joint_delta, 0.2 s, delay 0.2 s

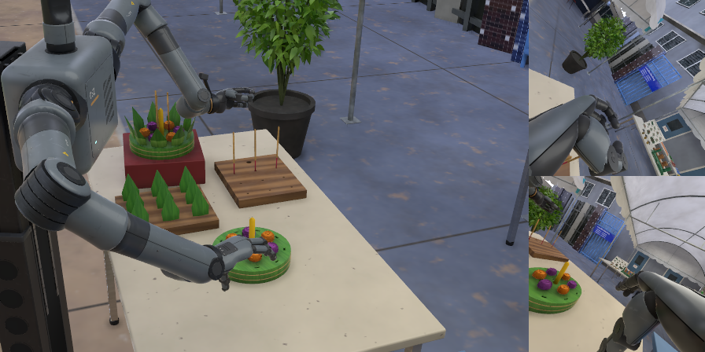R joints 50 85 -89 109 -125 -18 -156, 470 -165 172, 29 41 -87, 66 57 49, 96, tips 17 -13 122, 29 106 123, 6 107 125, -18 107 121. L joints -22 110 -27 120 155 68 65, 447 586 300, 100 1 3, 0 -97 22, 10, tips 17 -28 108, 26 -64 109, 6 -43 75, -13 -40 67. Torso joints 768. Base. Camera 547 -1357 1038, -3 88 -47, 100 5 3

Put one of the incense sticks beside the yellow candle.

Rt500500500i500500500m500500500r500500500 L465385453501374557487499t499499500i500500500m500499500r500499500 B500500500
